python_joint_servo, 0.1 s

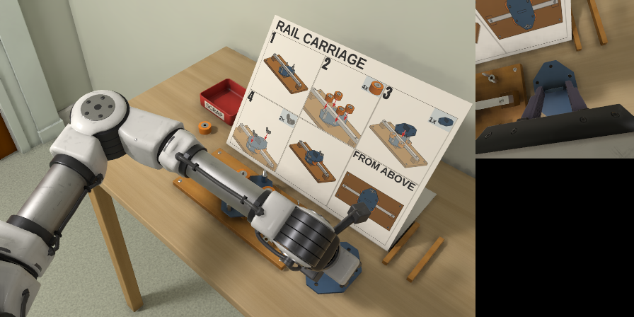R joints -35 100 92 115 -68 -82 92, 764 -165 21, 51 4 -86, 8 -100 0, 42. Torso joints 505. Base. Camera 334 -392 748, 47 52 -71, 75 -66 0
arm.servo_j([-0.606, 1.747, 1.609, 2.004, -1.181, -1.423, 1.603])
arm.gripper.move(0.042)
torso.move(0.505)
base.move(0.000, 0.000, 0.000)

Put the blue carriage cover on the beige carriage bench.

arm.servo_j([-0.608, 1.745, 1.608, 2.005, -1.180, -1.421, 1.603])
arm.gripper.move(0.048)
